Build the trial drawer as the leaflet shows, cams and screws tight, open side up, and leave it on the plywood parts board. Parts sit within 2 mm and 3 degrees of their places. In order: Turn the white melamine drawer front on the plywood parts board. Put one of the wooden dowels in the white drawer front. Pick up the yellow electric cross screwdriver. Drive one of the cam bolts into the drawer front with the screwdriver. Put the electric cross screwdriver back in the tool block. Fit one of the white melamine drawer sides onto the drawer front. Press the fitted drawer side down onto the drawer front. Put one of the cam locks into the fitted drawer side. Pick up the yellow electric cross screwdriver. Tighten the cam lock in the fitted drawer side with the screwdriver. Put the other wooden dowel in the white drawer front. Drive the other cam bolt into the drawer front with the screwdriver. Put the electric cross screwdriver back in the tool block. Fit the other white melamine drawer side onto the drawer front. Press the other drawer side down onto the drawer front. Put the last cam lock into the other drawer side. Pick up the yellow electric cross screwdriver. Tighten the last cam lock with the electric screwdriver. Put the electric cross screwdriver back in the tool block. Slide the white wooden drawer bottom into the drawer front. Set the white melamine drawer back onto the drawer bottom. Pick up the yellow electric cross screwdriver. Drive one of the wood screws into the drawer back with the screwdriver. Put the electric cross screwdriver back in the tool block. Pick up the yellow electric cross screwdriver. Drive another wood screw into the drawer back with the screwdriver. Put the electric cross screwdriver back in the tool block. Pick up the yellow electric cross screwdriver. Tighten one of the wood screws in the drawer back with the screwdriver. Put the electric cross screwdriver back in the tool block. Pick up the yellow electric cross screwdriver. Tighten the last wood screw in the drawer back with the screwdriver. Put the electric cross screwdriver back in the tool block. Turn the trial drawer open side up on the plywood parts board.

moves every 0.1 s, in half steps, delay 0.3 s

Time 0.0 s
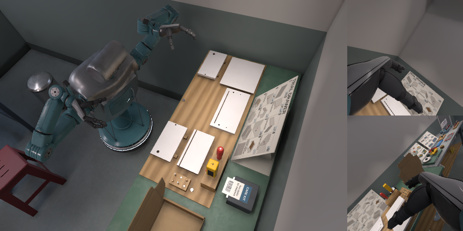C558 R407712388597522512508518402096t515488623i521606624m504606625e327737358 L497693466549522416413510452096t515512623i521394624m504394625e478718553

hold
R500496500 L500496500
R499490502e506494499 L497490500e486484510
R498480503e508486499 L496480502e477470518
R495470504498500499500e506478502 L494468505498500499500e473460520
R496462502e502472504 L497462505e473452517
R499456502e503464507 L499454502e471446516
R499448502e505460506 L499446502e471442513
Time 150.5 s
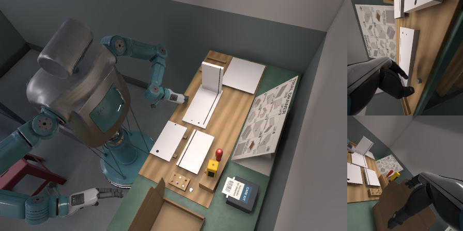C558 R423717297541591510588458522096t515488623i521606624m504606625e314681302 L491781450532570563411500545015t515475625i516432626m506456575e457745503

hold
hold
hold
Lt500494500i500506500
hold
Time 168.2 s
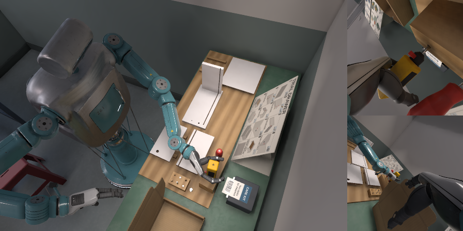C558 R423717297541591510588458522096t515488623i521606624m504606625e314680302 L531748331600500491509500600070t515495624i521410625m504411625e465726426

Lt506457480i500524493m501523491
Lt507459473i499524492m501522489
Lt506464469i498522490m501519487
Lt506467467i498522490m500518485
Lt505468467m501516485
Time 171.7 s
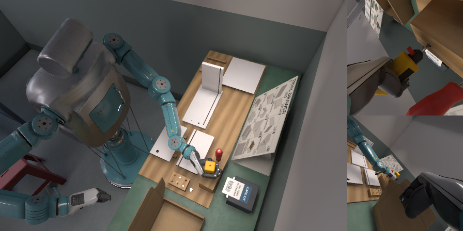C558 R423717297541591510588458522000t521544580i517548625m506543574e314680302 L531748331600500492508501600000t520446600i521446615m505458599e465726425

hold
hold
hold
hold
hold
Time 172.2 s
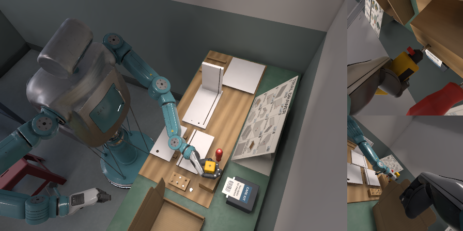C558 R423717297541591510588458522000t521544580i517548625m506543574e314680302 L531748331600500492508501600000t520446600i521446615m505458599e465726425

hold
hold
hold
hold
hold
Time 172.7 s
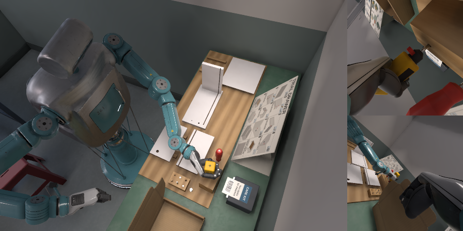C558 R423717297541591510588458522000t521544580i517548625m506543574e314680302 L531748331600500492508501600000t520446600i521446615m505458599e465726425

hold
hold
hold
hold
L496478499
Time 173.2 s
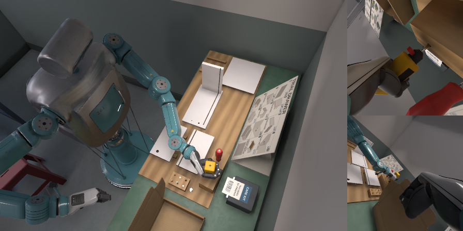C558 R423717297541591510588458522000t521544580i517548625m506543574e314680302 L531748331600500492508501600000t520446600i521446615m505458599e465726425

L497454498
L500430497
L500426500e528464513
L502426501
L500430500502500501500
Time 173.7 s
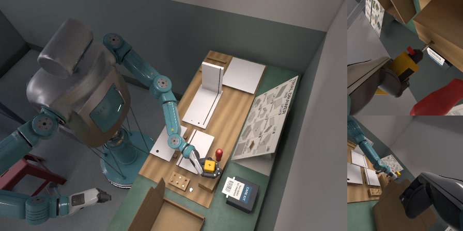C558 R423717297541591510588458522000t521544580i517548625m506543574e314680302 L531744331600500491509500600000t520446600i521446615m505459599e467724427

L500444500
L500452503499498502500
L512434521494494508500
L520408537491490516500
L523396546490488517500e531444529
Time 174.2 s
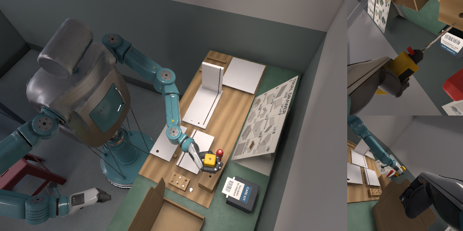C558 R423717297541591510588458522000t521544580i517548625m506543574e314680302 L531726331600500491509500600000t520446600i521447615m505458599e473716430

L523396546489488519500e527440524
L525396547489488519500e522442521
L525396547489486519500e515444520
L526400553488486521500e513442517
L525414562488484523500
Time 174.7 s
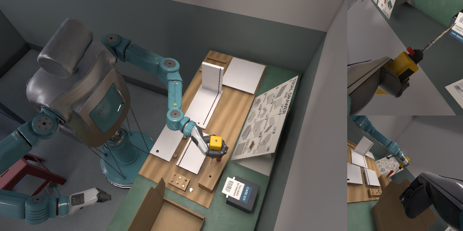C558 R423717297541591510588458522000t521544580i517548625m506543574e314680302 L535704340599511499500507600000t520446600i521447615m505458599e479705436

L521454581486480527500
L516498598482478529500
L518528606481478530500
L515536606482478532500
L513538605482478532500
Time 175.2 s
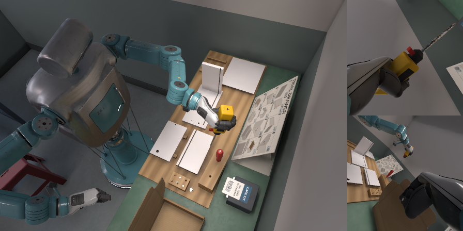C558 R423717297541591510588458522000t521544580i517548625m506543574e314680302 L541682357594531510484517597000t520446600i521447614m505458599e484693443

L513538605482476532500e509522570
L513540605482476532500e506520571
L515538606482478532500e502520573
L515540606482478532500e498522572
L515538606482476532500e493520571
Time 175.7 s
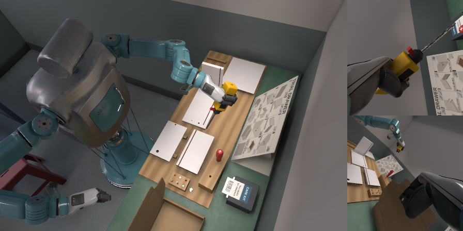C558 R423717297541591510588457522000t521544580i517548625m506543574e314680302 L545692385579558520460525588000t520446600i521447614m505458599e488700461

L515540606482476532500e489518571
R506498502500500503500 L514538604482478532500e487514567
R535492510497496515500e542520469 L512532590486482527500e485510563
R566484518496494527500e589562438 L511528577487484522500
R584478516495496531500 L513526571488484521500
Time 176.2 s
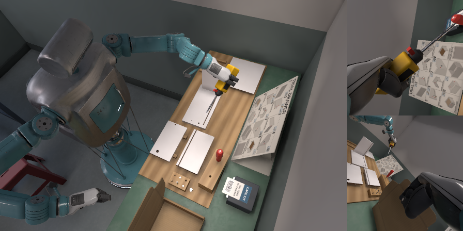C558 R423717297541591510588457522000t521544580i517548625m506543574e314680302 L547703414555580522436524573000t520446600i521447614m505458599e487705481

R590476515495500531500 L511524574489486519500
R590476518495502531500 L506520581490488517500
R585480529503506524500 L506520588490488517500
R570494540517518504500 L505518600491490516500
R547510544528528485500 L501514609493492513500
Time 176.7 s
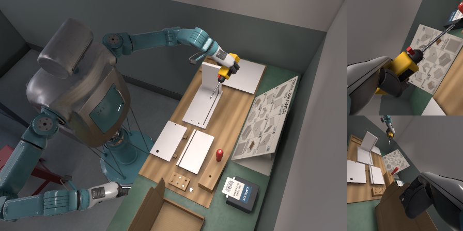C558 R439713300521597509594478526000t521544580i518548625m506543574e340698289 L550712435534592518422517560000t520446600i521447614m505458599e483707495

R524520539533534472500 L497510614495492511500
R513524537534536466500 L499510615493492510500
R509524539534536466500 L502512614493492510500
R509524539536534467500 L500512613495492511500
R509524539535534468500 L500512610495492511500
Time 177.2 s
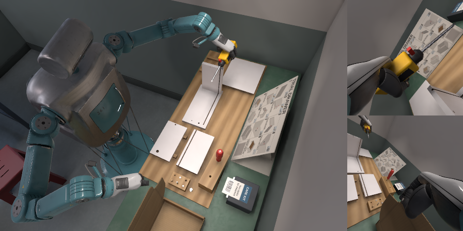C558 R455713310523595522597475505000t521544580i518548625m506543574e357706288 L550717462521597514415511552000t520446600i521447614m505458599e474707512

R508526540535532468500 L501516609495494511500
R510526541533532467500e492570521 L502524604494494508500
R519528543531532470500e516606533 L501538594495494507500
R543538550519526484500 L501568567497496505500
R570550557504514501500 L503594541
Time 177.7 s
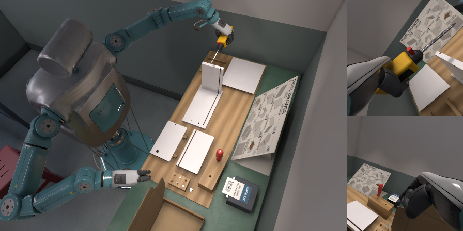C558 R459719321558573536581453464000t521544580i518548625m506543574e344711290 L550721492511599509411505546000t520446600i521447614m505458599e463701526

R590556560486500520500 L503610527
R599558558474488533500 L501610523
R599558558469482540500 L500610520
R600558556469480540500 L500610520
R600560556468482541500 L502612518e508538489
